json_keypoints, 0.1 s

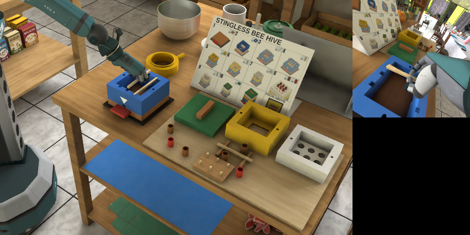R 298 727 125, -24 24 -94, 70 71 0, 0, tips 18 35 106, 19 54 108, 7 43 68. Base. Camera 1562 621 1053, -74 15 -66, 16 99 4
{"arm": {"points": [326.8, 698.9, 238.1, 290.7, 720.3, 125.2, 304.8, 734.5, 125.2], "thumb": [17.7, 34.8, 106.4], "index": [18.7, 54.2, 108.4], "middle": [6.8, 43.5, 68.0]}, "base": [0.0, 0.0, 0.000]}

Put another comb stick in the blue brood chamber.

{"arm": {"points": [326.9, 699.2, 237.7, 290.5, 720.7, 125.0, 304.6, 734.9, 124.9], "thumb": [17.8, 36.3, 105.5], "index": [18.8, 52.2, 107.1], "middle": [6.7, 43.5, 68.3]}, "base": [-18.7, 0.1, -0.015]}
